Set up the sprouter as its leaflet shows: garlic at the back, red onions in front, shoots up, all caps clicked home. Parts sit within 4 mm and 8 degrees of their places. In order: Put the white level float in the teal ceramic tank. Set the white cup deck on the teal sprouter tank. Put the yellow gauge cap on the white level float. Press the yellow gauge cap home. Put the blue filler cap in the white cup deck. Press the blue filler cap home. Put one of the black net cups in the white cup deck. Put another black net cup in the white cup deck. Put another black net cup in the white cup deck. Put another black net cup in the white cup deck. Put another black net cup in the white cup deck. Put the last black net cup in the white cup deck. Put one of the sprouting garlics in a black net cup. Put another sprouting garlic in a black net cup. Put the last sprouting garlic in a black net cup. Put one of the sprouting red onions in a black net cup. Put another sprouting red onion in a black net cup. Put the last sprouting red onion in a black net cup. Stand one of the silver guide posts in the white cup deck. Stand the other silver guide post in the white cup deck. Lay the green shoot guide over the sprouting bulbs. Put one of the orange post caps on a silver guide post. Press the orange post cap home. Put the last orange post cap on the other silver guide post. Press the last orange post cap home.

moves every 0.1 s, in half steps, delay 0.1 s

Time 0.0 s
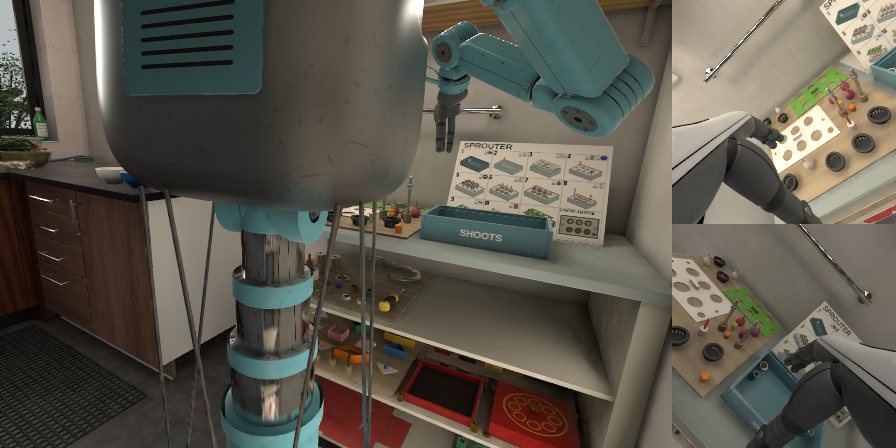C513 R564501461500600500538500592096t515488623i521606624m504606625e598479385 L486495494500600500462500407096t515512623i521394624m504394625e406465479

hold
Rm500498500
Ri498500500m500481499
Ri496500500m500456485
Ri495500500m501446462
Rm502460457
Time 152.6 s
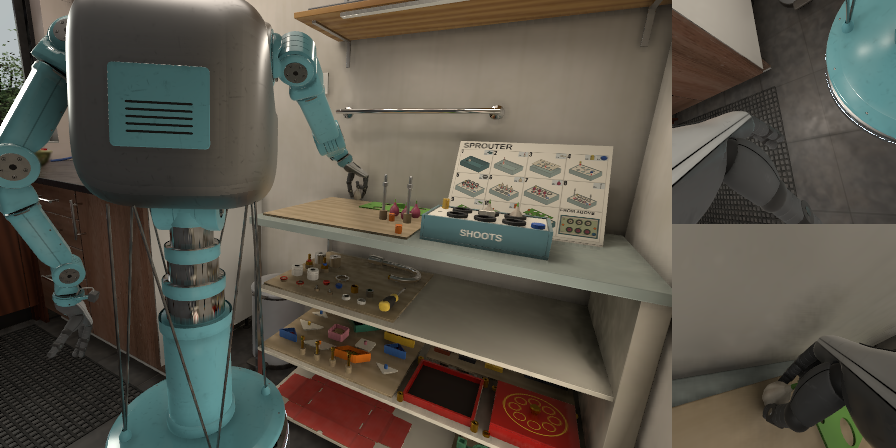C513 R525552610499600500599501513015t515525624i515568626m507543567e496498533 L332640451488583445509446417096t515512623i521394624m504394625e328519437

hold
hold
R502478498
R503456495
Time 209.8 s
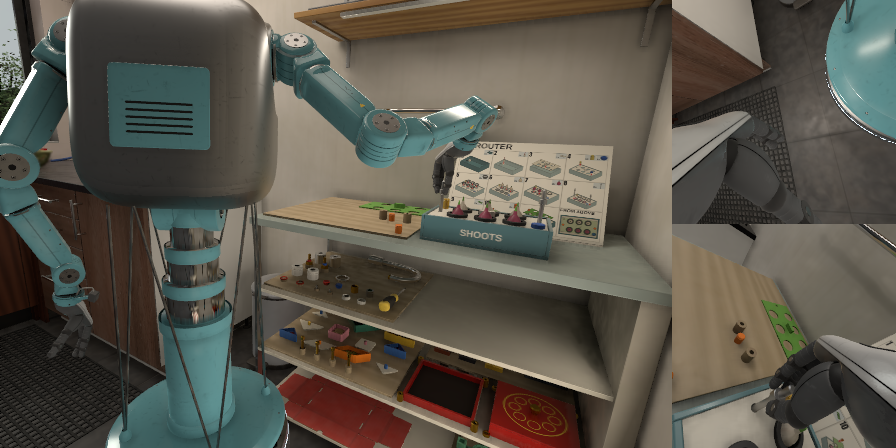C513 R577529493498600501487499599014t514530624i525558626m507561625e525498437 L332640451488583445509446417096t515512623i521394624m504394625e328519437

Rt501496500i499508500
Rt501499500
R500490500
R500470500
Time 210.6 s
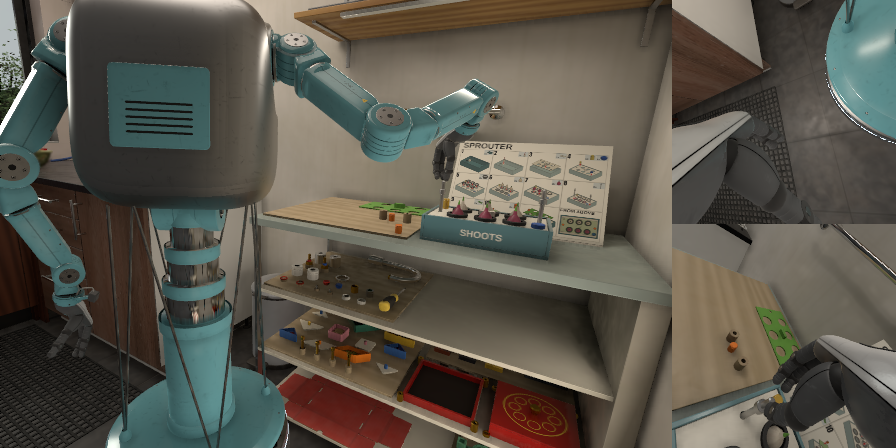C513 R577518495498600501488499599024t515528624i524566626m507566625e527495436 L332640451488583445509446417096t515512623i521394624m504394625e328519437

R484512592500522500500
R481528600500524500500
R482532602500524500500
R482534602500524500500
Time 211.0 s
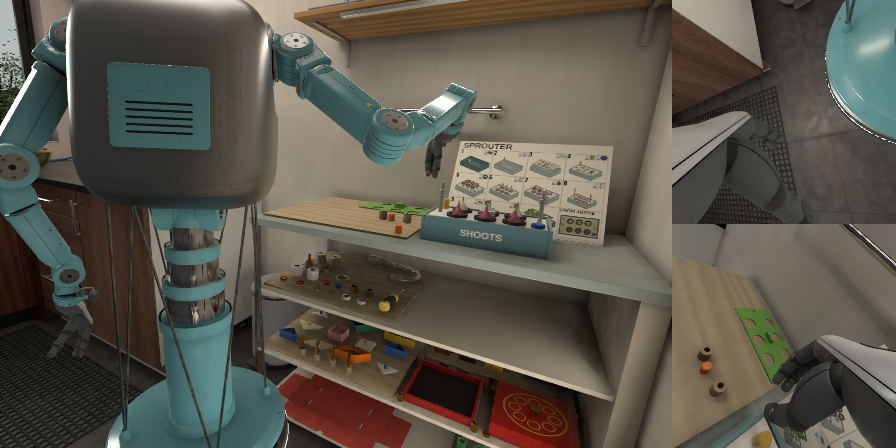C513 R574520513498600500503500600025t515527624i524566626m507567625e529496442 L332640451488583445509446417096t515512623i521394624m504394625e328519437

R482532602502526498500
R482532602502526498500
R480532603502524498500
R482534602502524500500
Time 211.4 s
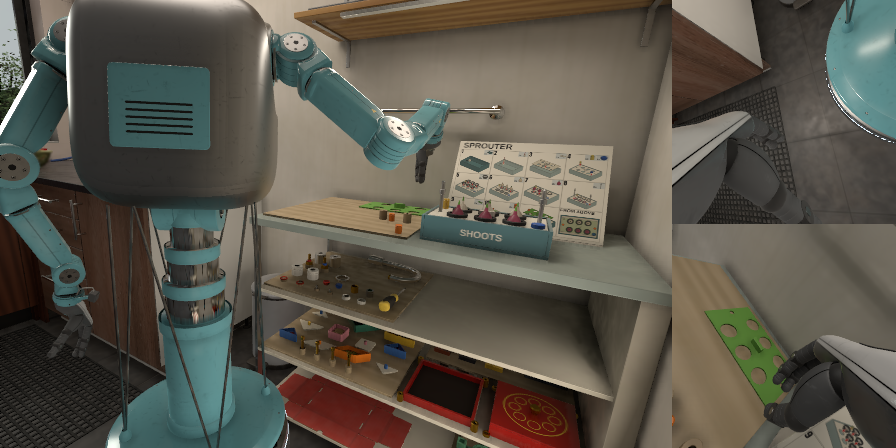C513 R570527534499600500521500598025t515527624i524566626m507567625e531500451 L332640451488583445509446417096t515512623i521394624m504394625e328519437

R482534602502524500500
R482534602500524498500
R481532600500524498500
R484530592502522498500
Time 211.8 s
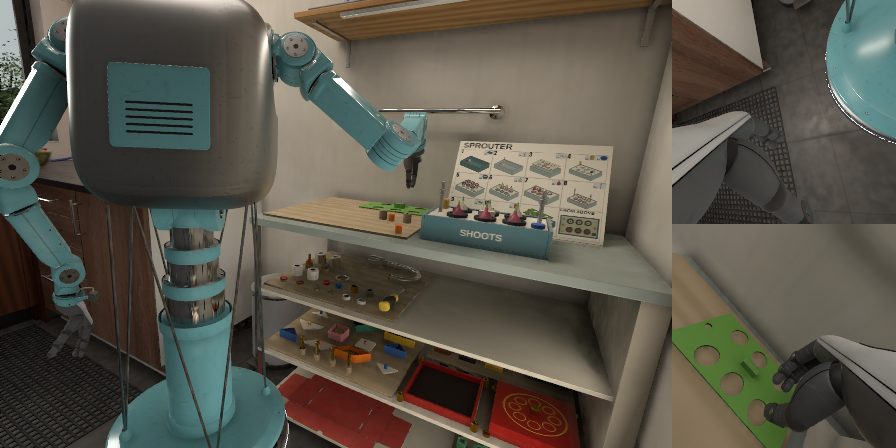C513 R566534556499600500538501593025t515527624i524566626m507567625e534501465 L332640451488583445509446417096t515512623i521394624m504394625e328519437

R486524577502518498500
R490518556500514500500
R493512534500508500500
R497506515502504500500
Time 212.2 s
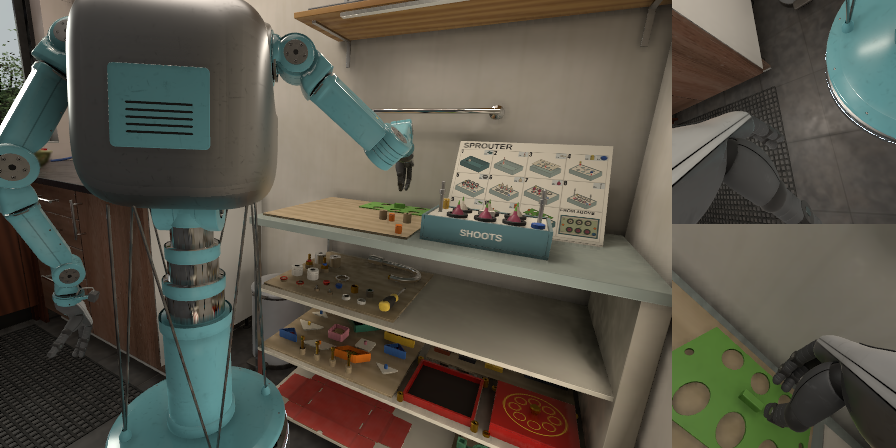C513 R563538570499600499549501587025t515527624i524566626m507567625e534502479 L332640451488583445509446417096t515512623i521394624m504394625e328519437

hold
hold
hold
R500520500
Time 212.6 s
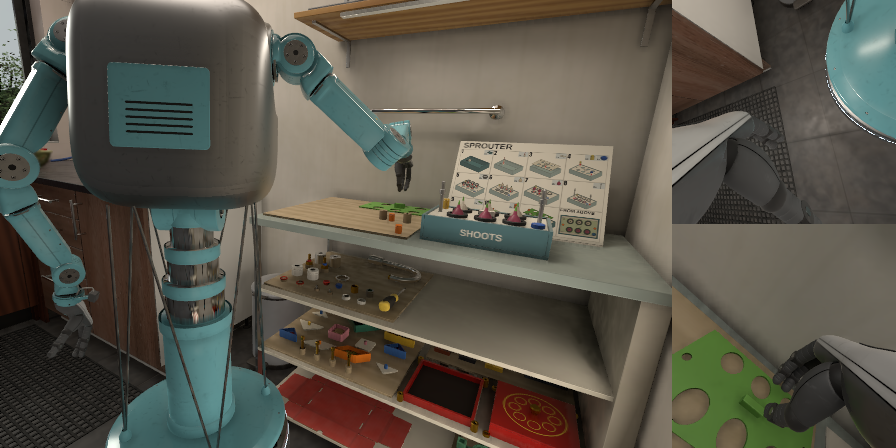C513 R563539571500600500550500587025t515527624i524566626m507567625e534502481 L332640451488583445509446417096t515512623i521394624m504394625e328519437

R498540500
R498556500498498500500
R498560500t500502500i500496500m500497500
R500550500t500505500i500494500m500494500
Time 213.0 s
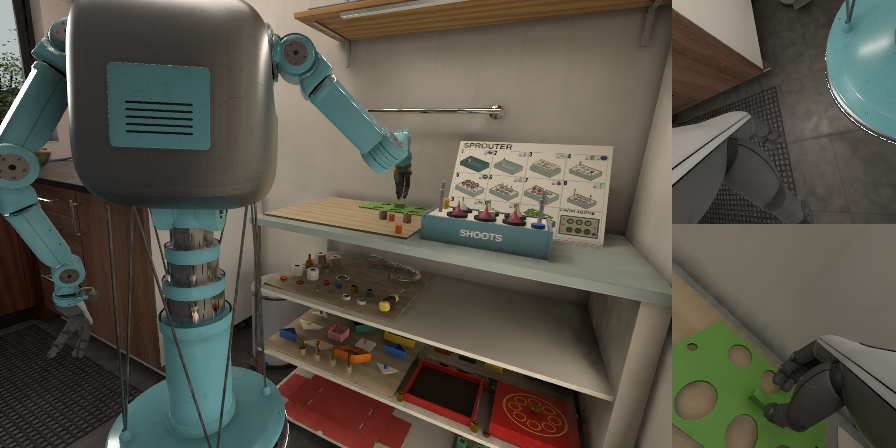C513 R563547571500600500549501587025t515527624i524566626m507567625e532504481 L332640451488583445509446417096t515512623i521394624m504394625e328519437

R498538500i500494500
R500520500t500504500i500494499m500494499
R500508500t500504501i500494500m500494500
Rt500504500i500499500m500495500
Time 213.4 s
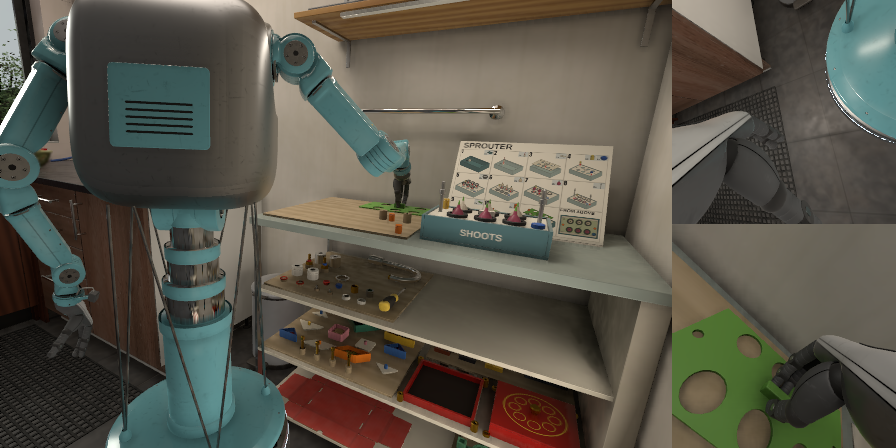C513 R563554571500600500549501587012t515532624i524559625m507559625e530507481 L332640451488583445509446417096t515512623i521394624m504394625e328519437

Rt500505500m500495500
Rt501506498i499496498m499497498
Rt502515494i499491497m499493496
Rt503524490i498487496m499489494
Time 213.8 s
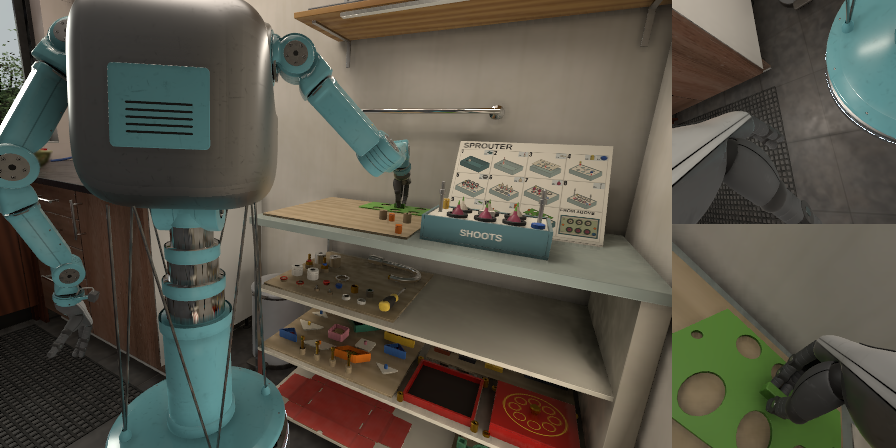C513 R563554571500600500549501587008t515534625i524557625m506557626e530507481 L332640451488583445509446417096t515512623i521394624m504394625e328519437

R500488500t503525489i498487495m499488493
R500466500t503525490i497487495m499488494
R500440500
R500420500
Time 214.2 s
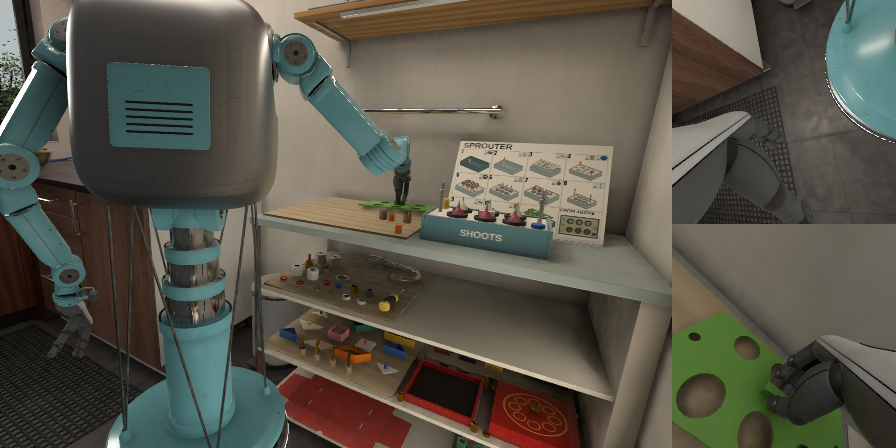C513 R563550571500600500549500587006t515535624i524556625m507556625e530506481 L332640451488583445509446417096t515512623i521394624m504394625e328519437

R500410498
R498406492
R496408482500500500500
R492412471
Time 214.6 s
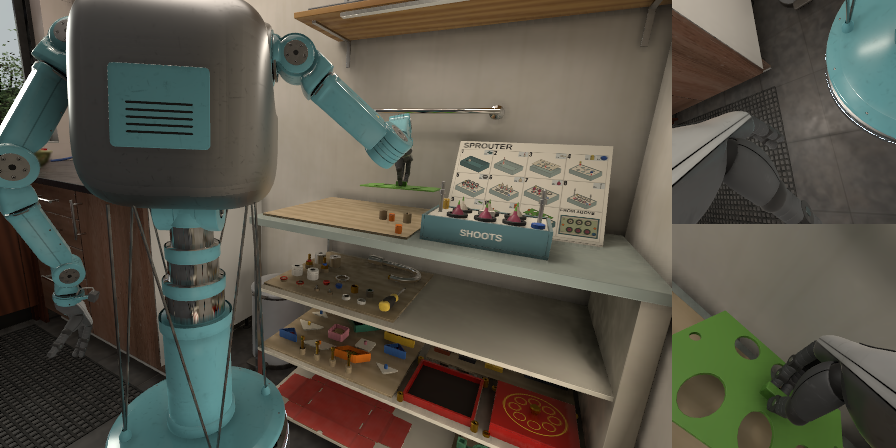C513 R563531570500600500549500587006t515535624i524556625m507556625e535501481 L332640451488583445509446417096t515512623i521394624m504394625e328519437

R488420456
R482430438
R478442419
R475458405
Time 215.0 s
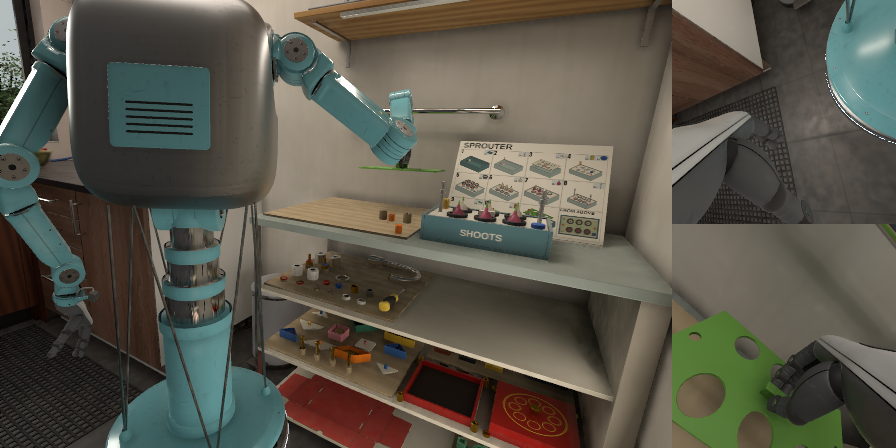C513 R560515560500600500549500587006t515535624i524556625m507556625e537498475 L332640451488583445509446417096t515512623i521394624m504394625e328519437

R475476395
R473488389
R481496387
R493498387
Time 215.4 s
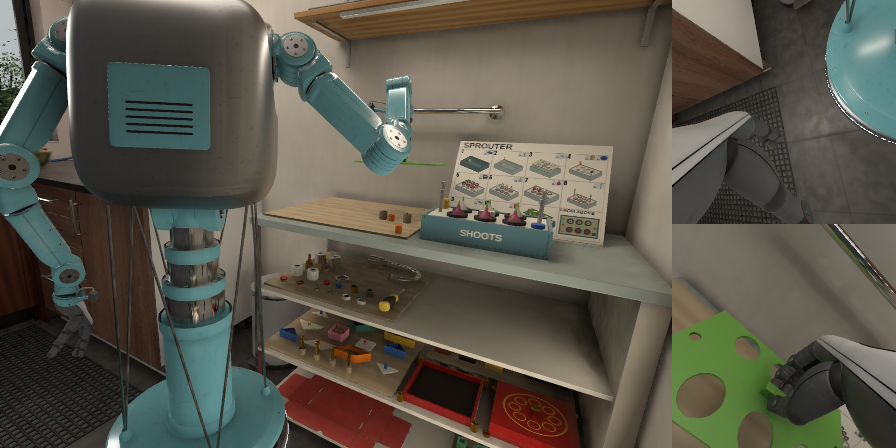C513 R554510538500600501549499587006t515535624i524556625m507556625e531504461 L332640451488583445509446417096t515512623i521394624m504394625e328519437

R510500387
R527498390
R547498397
R563498406
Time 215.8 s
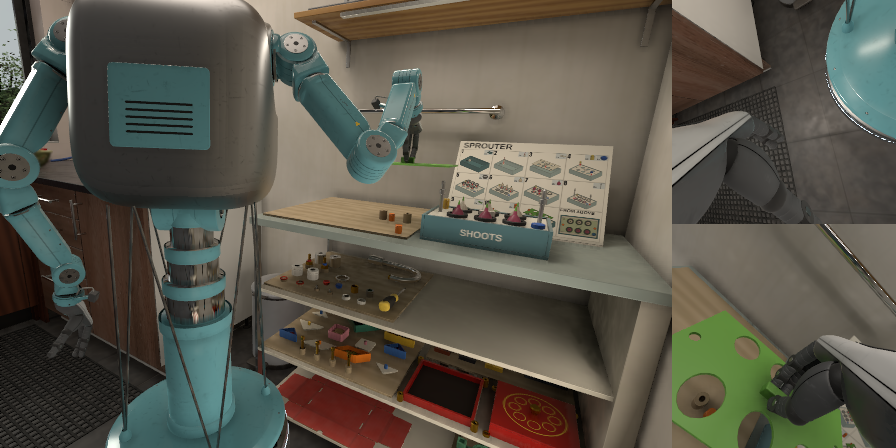C513 R557509515500600500549499587006t515535624i524556625m507556625e521508447 L332640451488583445509446417096t515512623i521394624m504394625e328519437

R578498417
R588498427
R594498434500498500500
R595498438
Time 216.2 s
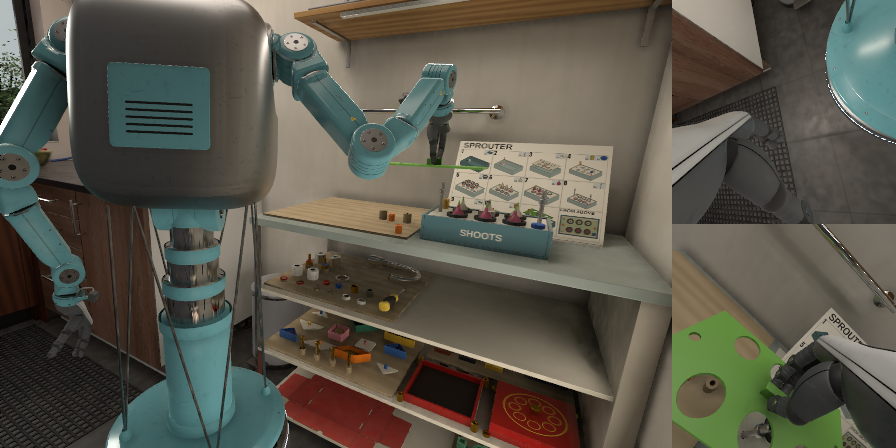C513 R574509498499600500548500587006t515535624i524556625m507556625e520505440 L332640451488583445509446417096t515512623i521394624m504394625e328519437

R595496440
R598496441
R592504445
R581516451
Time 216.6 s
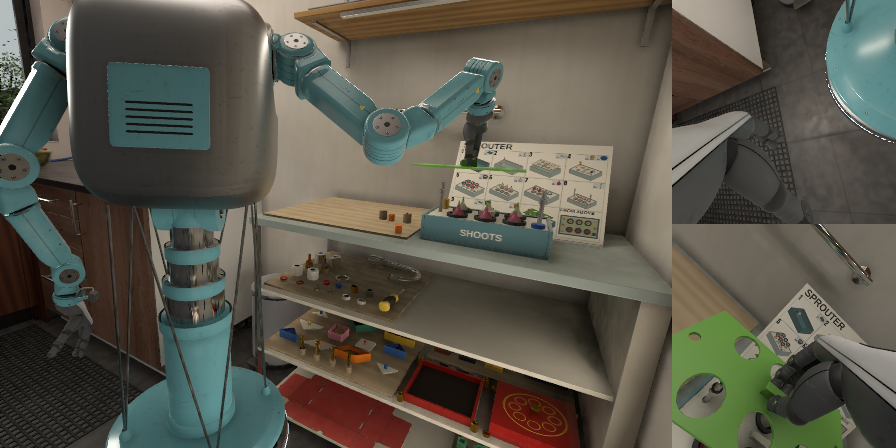C513 R594509485499600501548500588006t515535624i524556625m507556625e528497440 L332640451488583445509446417096t515512623i521394624m504394625e328519437

R557528463
R531536481
R511530493
R502516500
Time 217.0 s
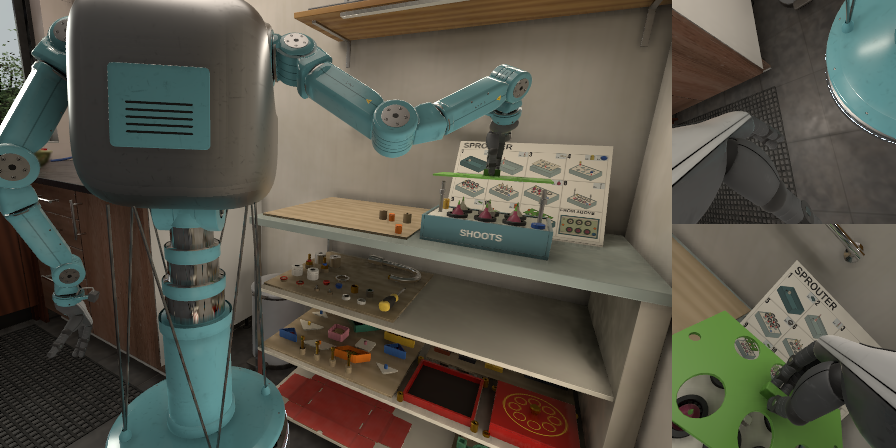C513 R604515479499600501548500588006t515535624i524556625m507556625e532492441 L332640451488583445509446417096t515512623i521394624m504394625e328519437

R500504500
hold
hold
hold
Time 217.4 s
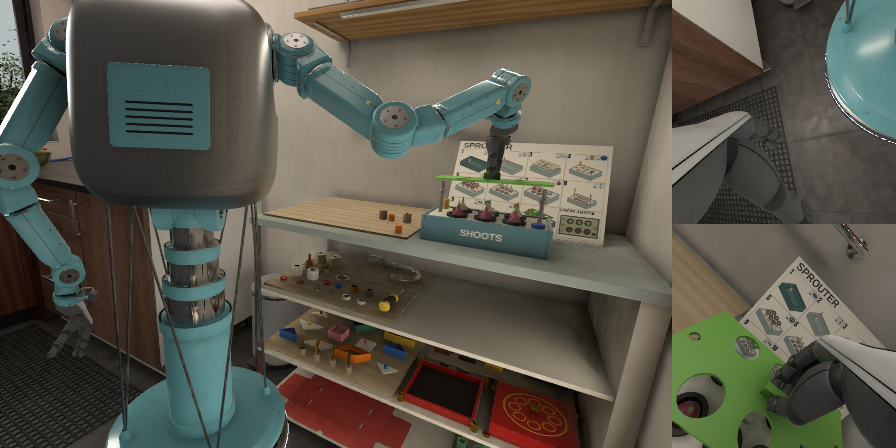C513 R604516479500600500548500588006t515535624i524556625m507556625e531493441 L332640451488583445509446417096t515512623i521394624m504394625e328519437

R500500500502502500500
R500502498
R500502498502502500500
R500502498504502499500
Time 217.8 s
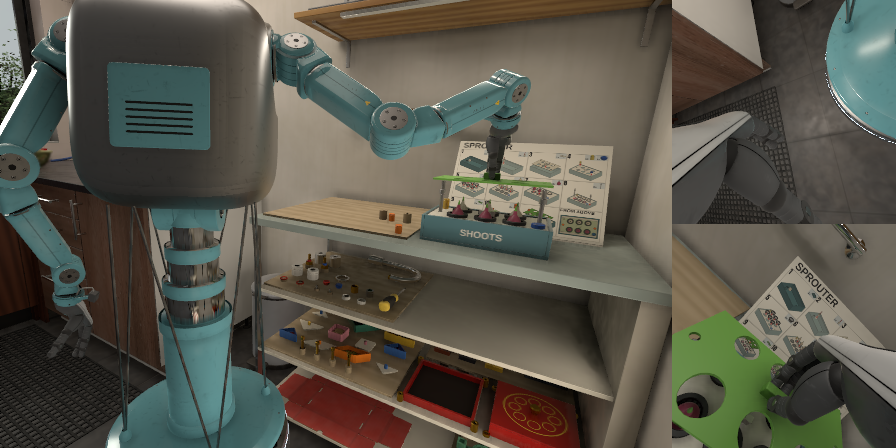C513 R604516479500600501549499587006t515535624i524556625m507556625e531494441 L332640451488583445509446417096t515512623i521394624m504394625e328519437

hold
R500504498
R500506500502500500500
R500510500
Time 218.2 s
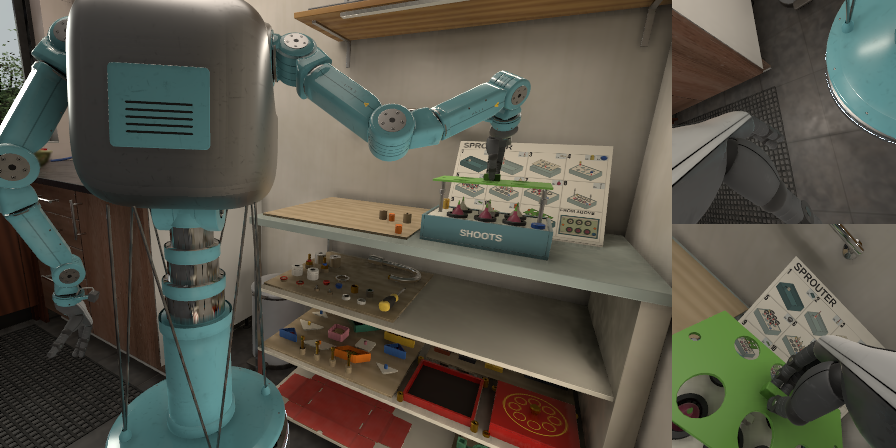C513 R604517478500600503549497587006t515535624i524556625m507556625e530494441 L332640451488583445509446417096t515512623i521394624m504394625e328519437

R500510500
R500510500
R500510500
R500510500
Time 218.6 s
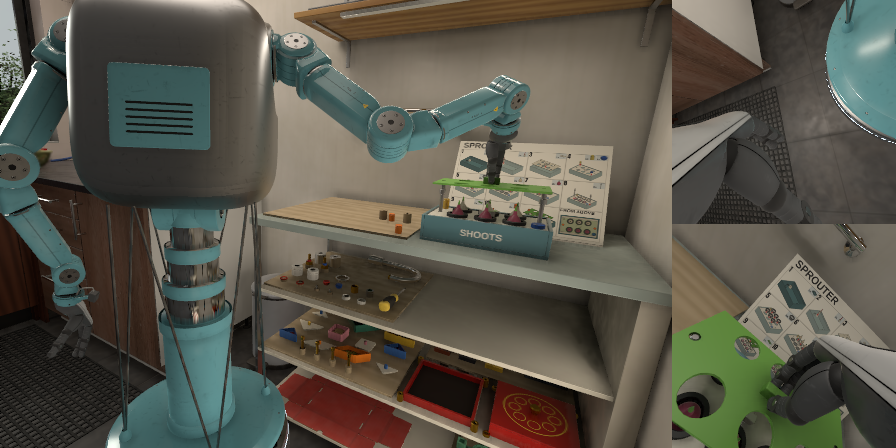C513 R604519479500600504549497587006t515535624i524556625m507556625e530495441 L332640451488583445509446417096t515512623i521394624m504394625e328519437

R500510500
R500510500
R500510498
R500510498
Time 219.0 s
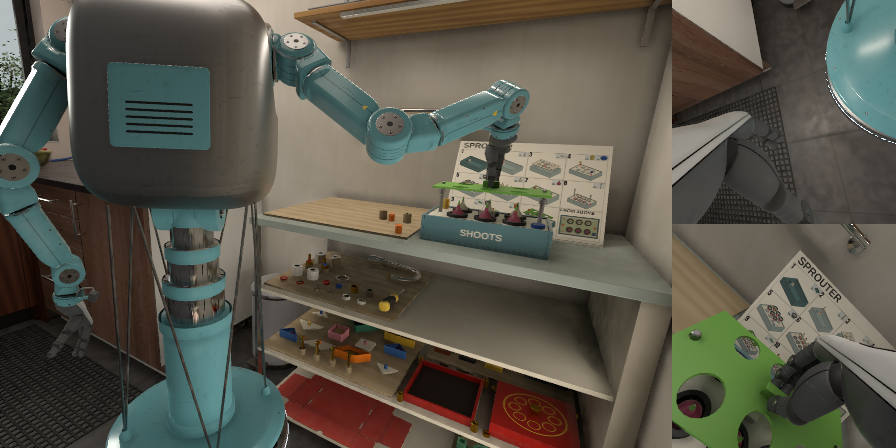C513 R604521479500600504549497587006t515535624i524556625m507556625e529496441 L332640451488583445509446417096t515512623i521394624m504394625e328519437

R500510500
R500510500
R500510500
R500508500
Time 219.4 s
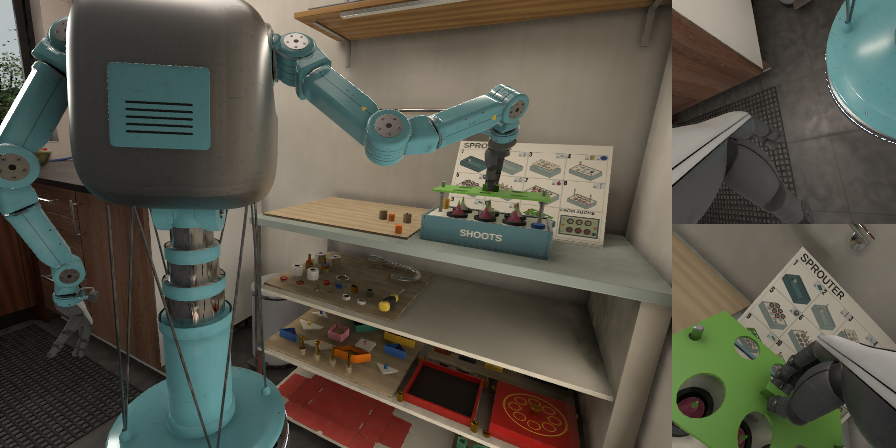C513 R604524478500600504549497587006t515535624i524556625m507556625e529497442 L332640451488583445509446417096t515512623i521394624m504394625e328519437

hold
hold
R500502500t502513496i499493498m499494497
R500500500t500499500i500499500m500499500
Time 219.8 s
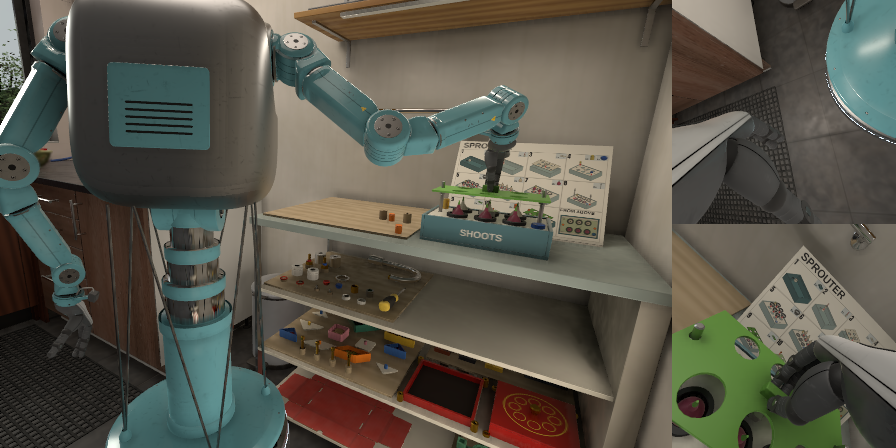C513 R604524478501600504549496587006t515535624i524556625m507556625e528497442 L332641451488583445509446417096t515512623i521394624m504394625e328519437

R500498500i500501500m500501500
R500494500t500499500i500502500m500502500
R500478500t500499500i500503500m500502500
R494462501t500501500i500500499m500500499
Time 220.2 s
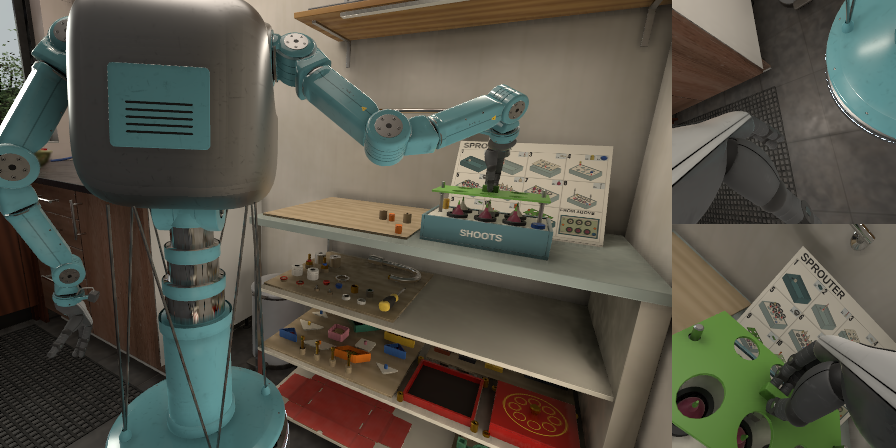C513 R604523478500600504549497587011t515532624i524558626m507559625e529497442 L332640451488583445509446417096t515512623i521394624m504394625e328519437

R467460501500494500500t500496500i500506500m500505500
R435470504498484500500t500493500i500509500m500509500
R409488506498478500500
R395506507498474500500
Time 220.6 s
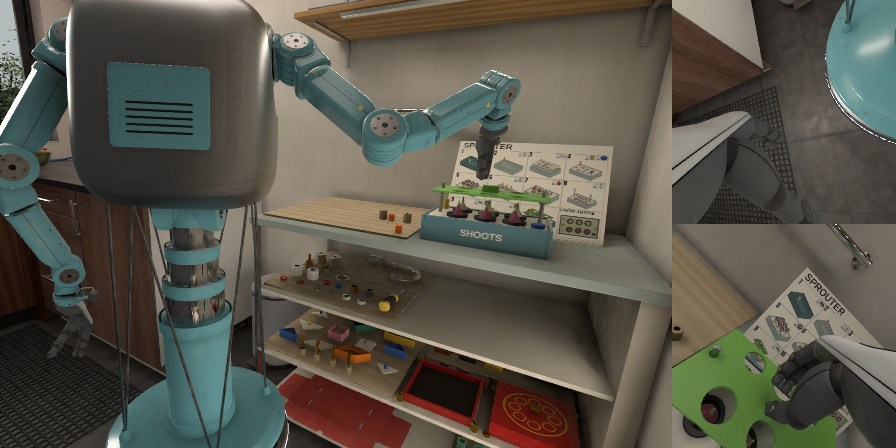C513 R595516479501600503543497590022t515528624i524565625m507565625e527497439 L332640451488583445509446417096t515512623i521394624m504394625e328519437

R389516506498474500500e436542481
R387518507498472502500
R387518507498472502500e434522470
R387520507498472502500e431510458
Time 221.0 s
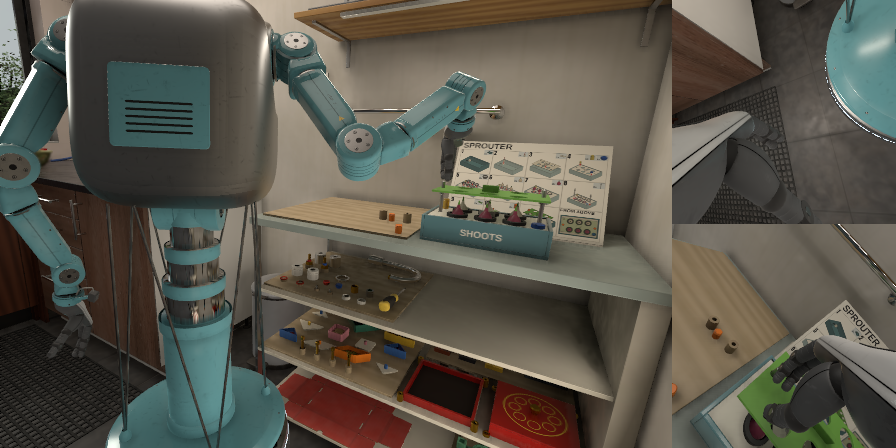C513 R572519480501600501525499597027t515526624i524568625m507568625e514505434 L332640451488583445509446417096t515512623i521394624m504394625e328519437

R391530508498474502500
R401544506498476502500
R426564506500482502500
R452576505500488502500
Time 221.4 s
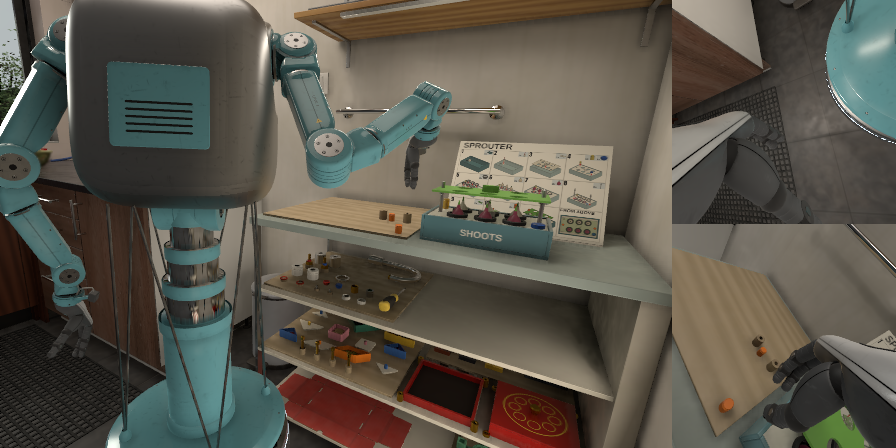C513 R551526482501600500508500600027t515525624i524568625m507568625e499509428 L332640451488583445509446417096t515512623i521394624m504394625e328519437

R476566501
R492548500
R498526500500498500500
hold
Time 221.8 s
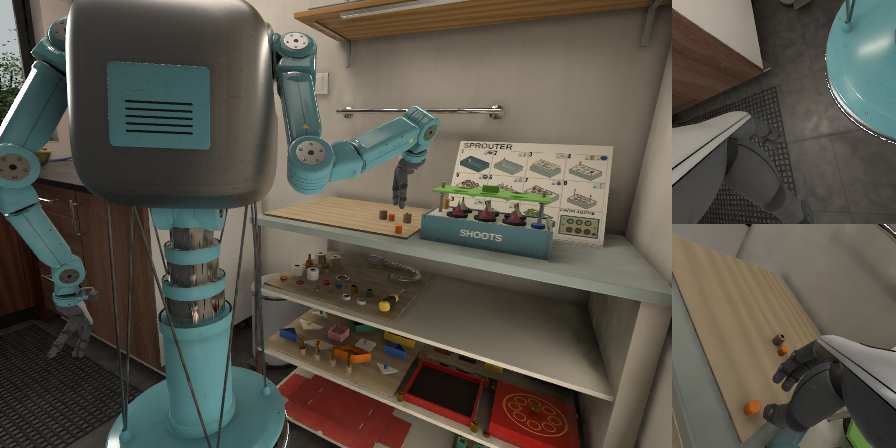C513 R546538482500600500505500600027t515525624i524568625m507568625e489512429 L332640451488583445509446417096t515512623i521394624m504394625e328519437

hold
hold
R502518500
R504538499
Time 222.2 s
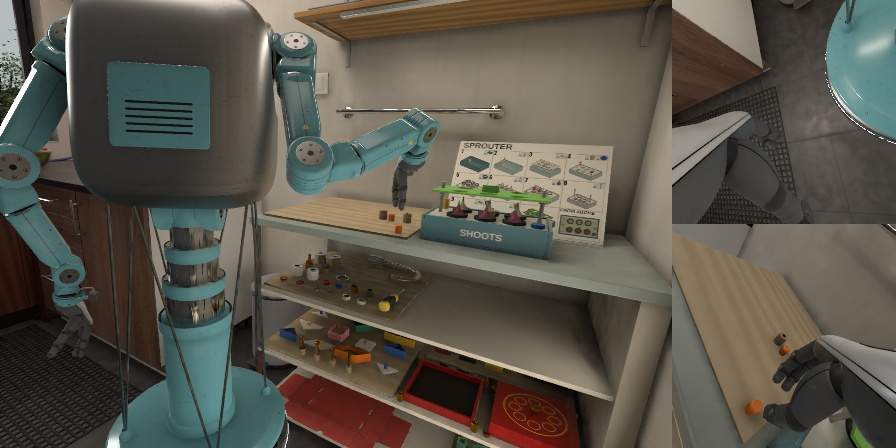C513 R546539482500600500504500600027t515525624i524568625m507568625e489513429 L332640451488583445509446417096t515512623i521394624m504394625e328519437

R502554500
R500558500t500503500i500497500m500497500e481516516
R500550500t500506500i500495500m500495500e485514514
R500538502i500495500e492502502
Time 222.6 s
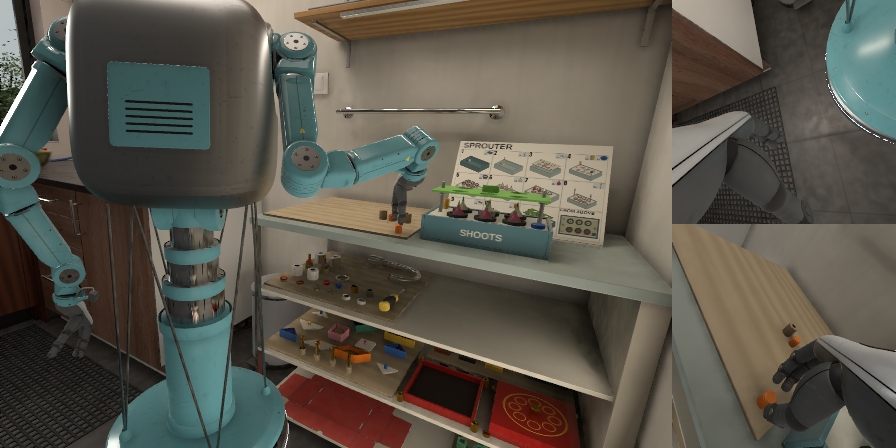C513 R547550482500600500504500600024t515527624i524566626m507566625e486515431 L332641451488583445509446417096t515512623i521394624m504394625e328519437

R500520500t500505500i500494500m500495500e499496494
Rt500504500i500494500m500495500e499496494
Rt500504500i499494500m500495500
R500500500t500501500i499498500m500499500
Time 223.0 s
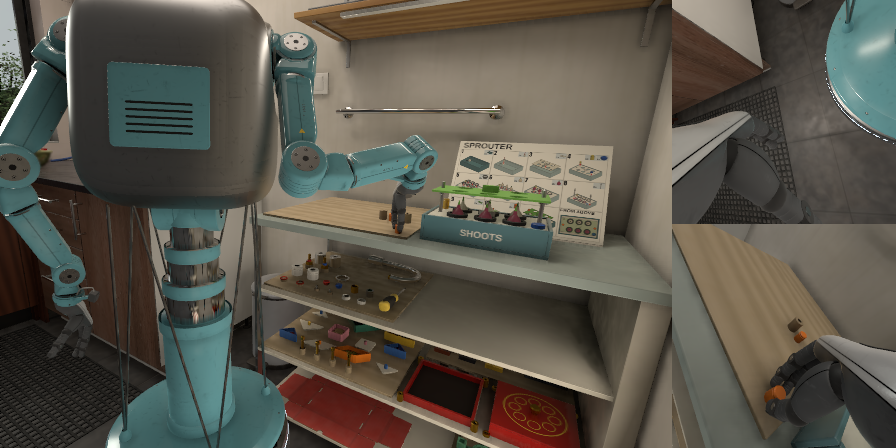C513 R547554482500600500504500600013t515532625i525560626m507560626e485515431 L332640451488583445509446417096t515512623i521394624m504394625e328519437

Rt501505498i499498499m499499499
Rt502510497i499496498m499497498
Rt502512497i499495498m499496498
R500490500t501507498i499496499m500497499
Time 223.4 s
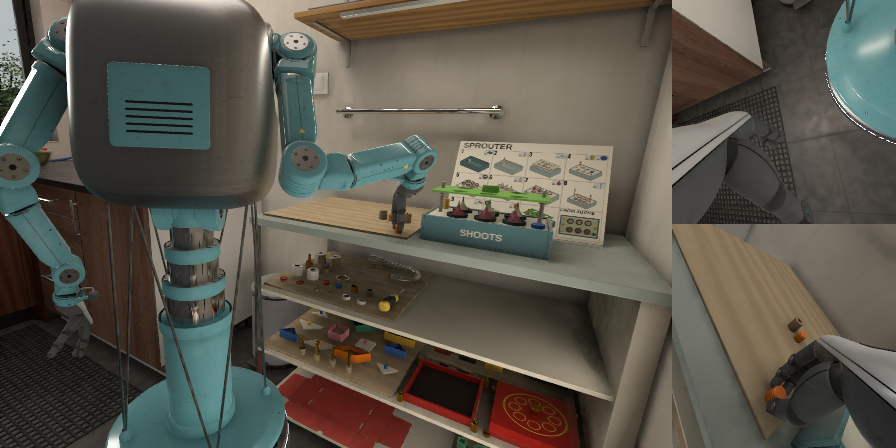C513 R547554482500600500504500600011t515533624i524559626m506560625e485515431 L332640451488583445509446417096t515512623i521394624m504394625e328519437

R500468500
R502444500
R504426499500502500500
R512418497500504500500
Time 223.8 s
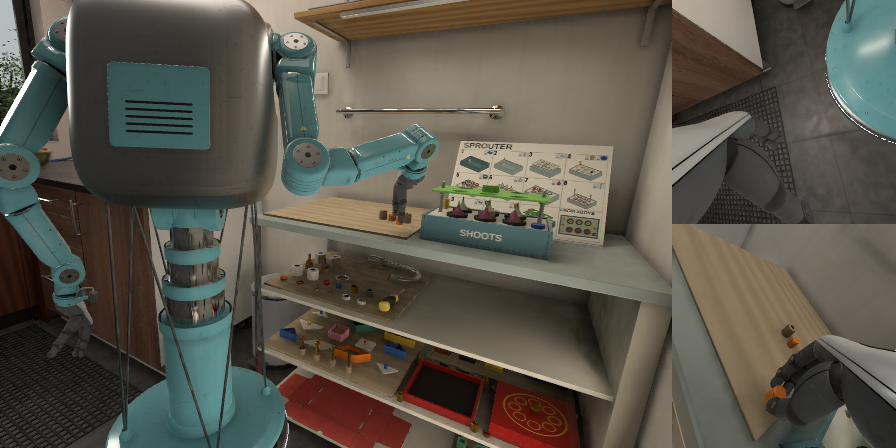C513 R547546482500600500504500600011t515533624i524559626m506560625e486513429 L332640451488583445509446417096t515512623i521394624m504394625e328519437

R518416496500506502500e541480489
R527416494500510502500t501508498i499495498e547480492
R538420494500514500500e552476493
R551428491500518500500t501509497i499494498m500496498e556472494
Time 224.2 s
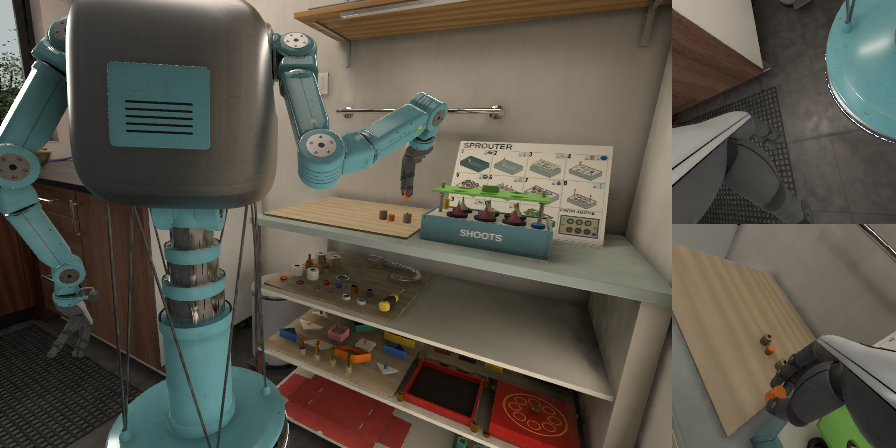C513 R552528481500600500510500599011t515533624i524559626m506560625e494509426 L332641451488583445509446417096t515512623i521394624m504394625e328519437

R566436485500524500500e559470499
R582448482500530500500
R594460479500534500500
R600476478500536500500
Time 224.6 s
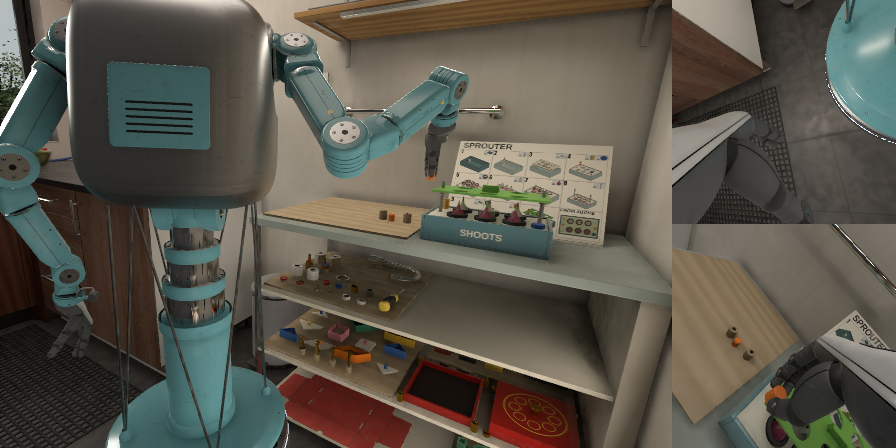C513 R566515478500600500528500596011t515533624i524559626m506559625e507503426 L332640451488583445509446417096t515512623i521394624m504394625e328519437

R603490477500536498500
R605498476500538498500
R607504476500538498500
R605506476498538498500
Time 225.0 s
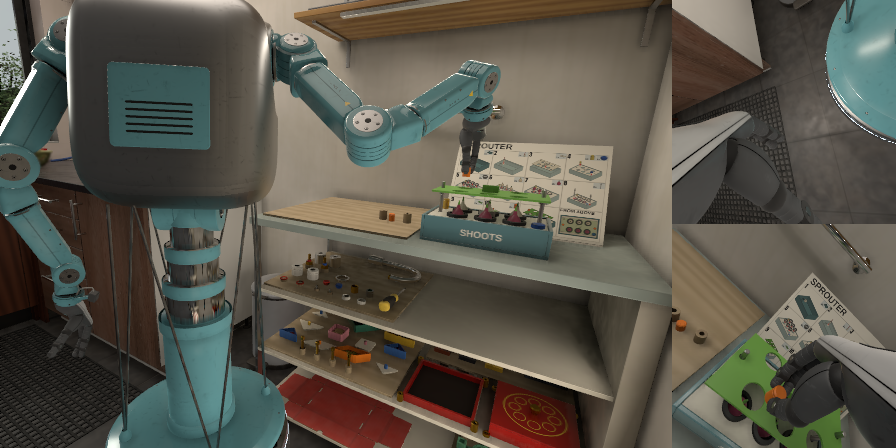C513 R588513473499600500553500585011t515533624i524559626m506559625e518497428 L332640451488583445509446417096t515512623i521394624m504394625e328519437

R605508476497538497500
R605508476499538496500
R605508476500538498500
R602508477498538498500
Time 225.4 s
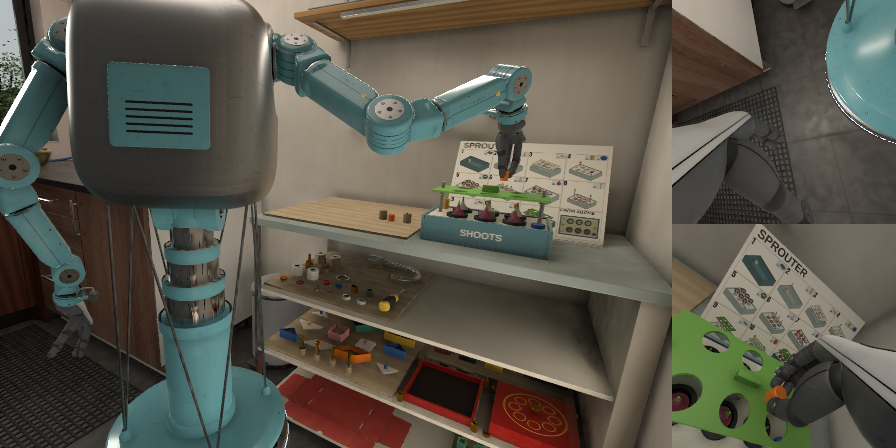C513 R610514468499600501573500568011t515533624i524559626m506559625e528491434 L332640451488583445509446417096t515512623i521394624m504394625e328519437

R595508477497534497500
R578506481497528497500
R556504485497522497500
R535504490497514497500
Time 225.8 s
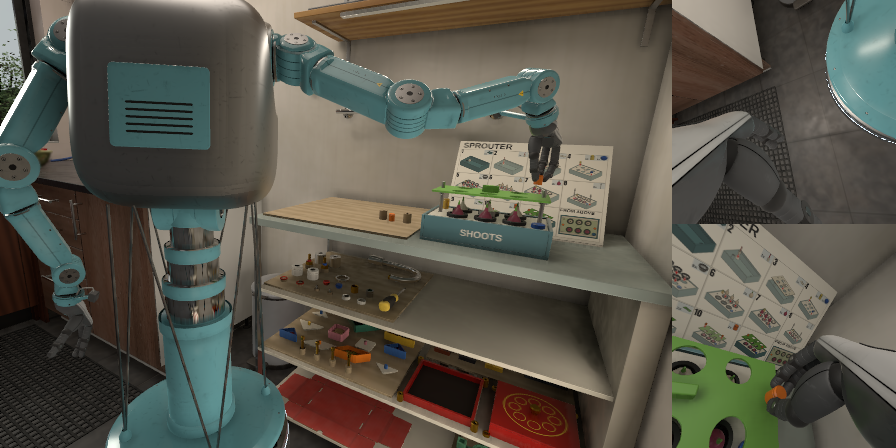C513 R628515465499600500587501550011t515533624i524559626m506559625e539482443 L332640451488583445509446417096t515512623i521394624m504394625e328519437

hold
hold
hold
hold
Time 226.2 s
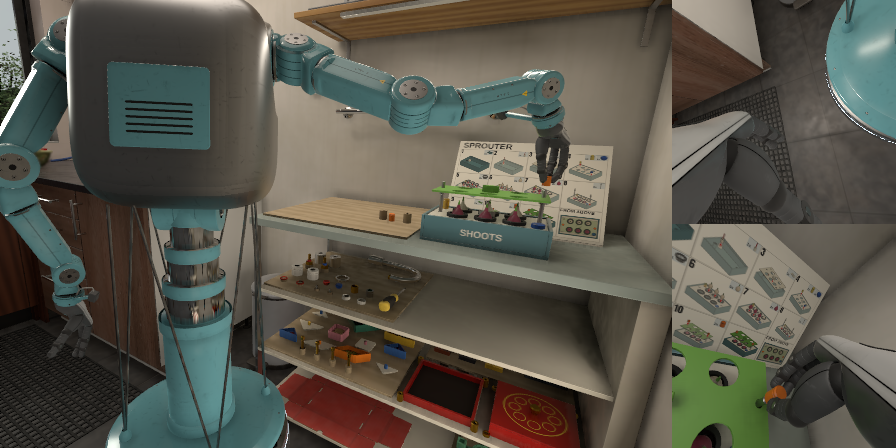C513 R631516463500600499589500546011t515533624i524559626m506559625e541480445 L332640451488583445509446417096t515512623i521394624m504394625e328519437

R498504500502500500500
R498506498
R498508498502500500500
R498510498
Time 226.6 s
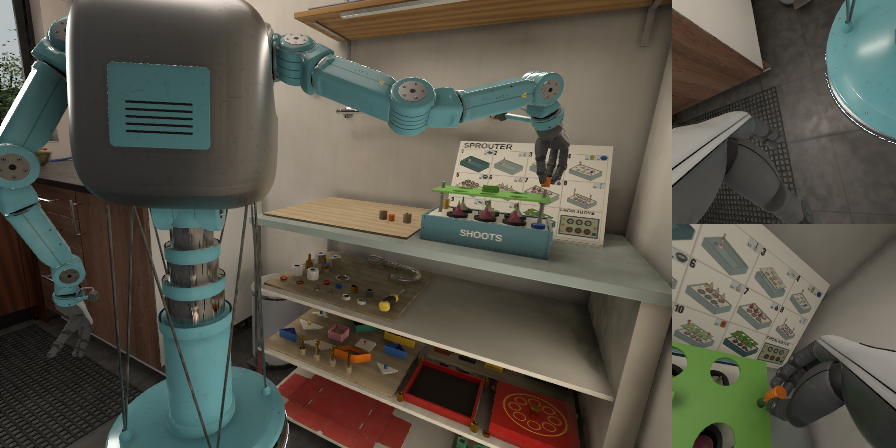C513 R631516463500600500589499546011t515533624i524559626m506559625e540480445 L332640451488583445509446417096t515512623i521394624m504394625e328519437

R498512500
R500512500
R500512500t500509498
R500500500
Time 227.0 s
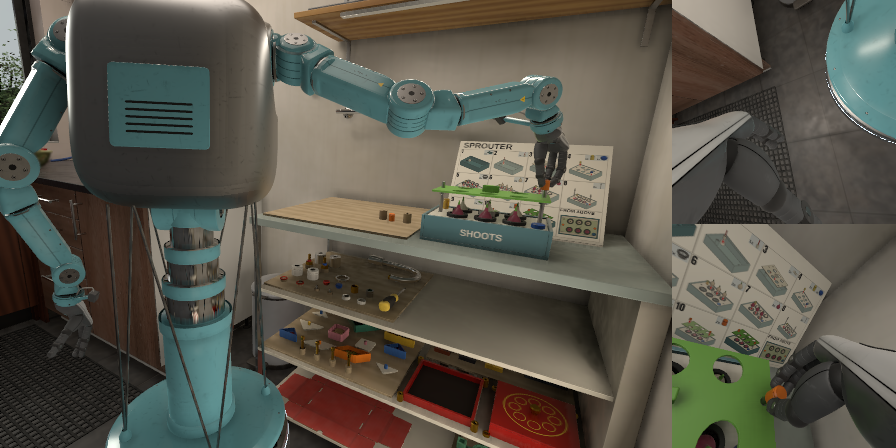C513 R630518463501600501589499546011t514533624i524559625m506559624e540482445 L332641451488583445509446417096t515512623i521394624m504394625e328519437

hold
hold
hold
hold
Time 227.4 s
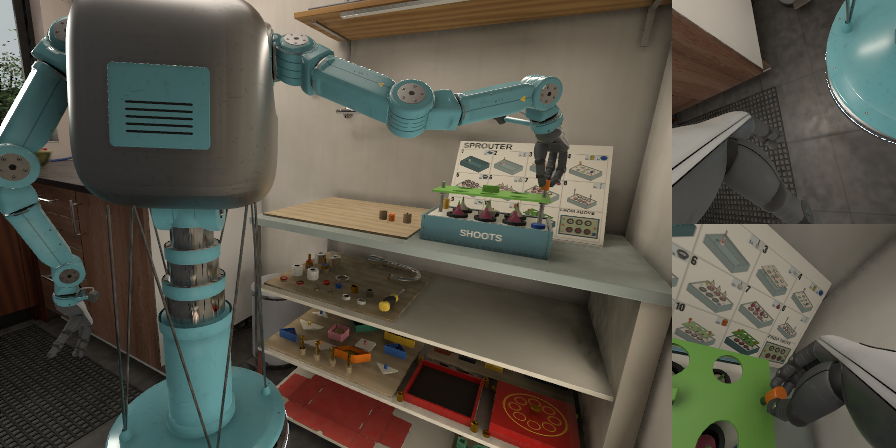C513 R630518463501600501589499546011t513533624i524558625m506559625e540482445 L332641451488583445509446417096t515512623i521394624m504394625e328519437

hold
R502494498
R502488498
R500490500
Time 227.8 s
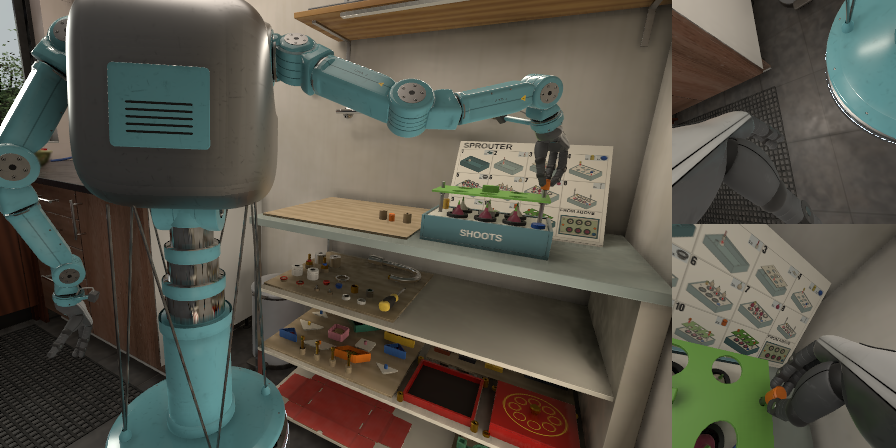C513 R630517463500600501589499546011t513533624i524558625m506559625e540481445 L332640451488583445509446417096t515512623i521394624m504394625e328519437

hold
hold
hold
R500502500
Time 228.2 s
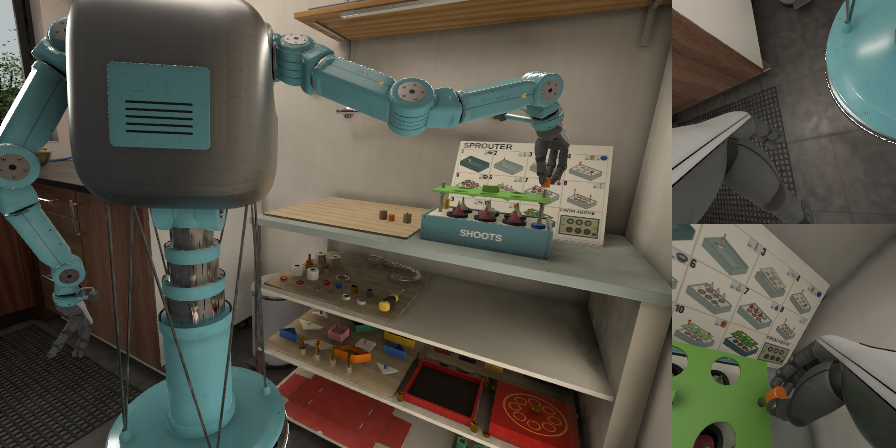C513 R630516463500600501589499546011t513533624i524558625m506559625e540481445 L332640451488583445509446417096t515512623i521394624m504394625e328519437

R500506502502498500500
R500510502t502510497m500497499
R500512502
R500512500
